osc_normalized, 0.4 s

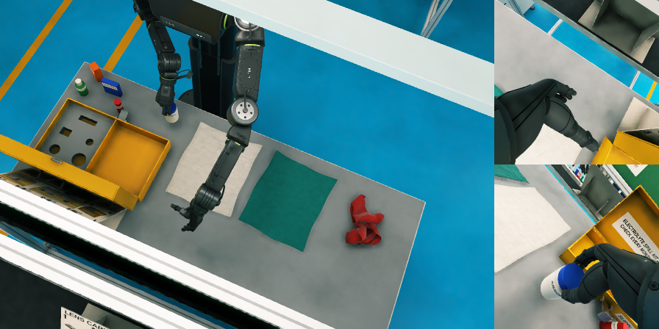R 271 -23 133, 0 0 -100, 99 17 0, 43, tips 13 11 105, 20 66 105, 5 66 105, -8 34 48, -18 34 43. L 694 234 245, 4 -78 -63, -42 -58 69, 81, tips 13 10 103, 18 -89 104, 3 -90 105, -11 -90 102, -24 -88 86. Base. Camera 1056 537 1894, -36 -9 -93, -39 92 6

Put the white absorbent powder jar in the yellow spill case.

[0.319, -0.254, 0.147, 0.000, 0.000, 0.000, 0.30, 0.000, 0.000, 0.000, 0.000, 0.000, 0.000, 0.000, 0.000, 0.000, 0.000, 0.000, 0.000, 0.000, 0.000, 0.000, 0.000, 0.000, 0.000, 0.000, 0.000, 0.000, -1.00, 0.000, 0.000, 0.000, 0.000, 0.000, 0.000, 0.000, 0.000, 0.000, 0.000, 0.000, 0.000, 0.000, 0.000, 0.000, 0.000, 0.000, 0.000]
